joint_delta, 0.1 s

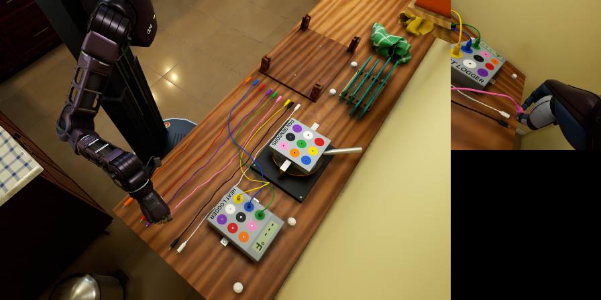R joints -36 43 56 104 40 -65 18, 268 -604 162, 5 -12 -99, 72 -68 12, 1, tips 13 30 104, 13 50 105, 6 38 53, -8 36 47, -19 35 43. Torso joints 801. Base. Camera 476 -764 942, -7 46 -89, 99 12 -2

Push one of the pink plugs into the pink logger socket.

R469478465505429530465499t501504498i501495498m500500501r500500501l500500501 B500500500
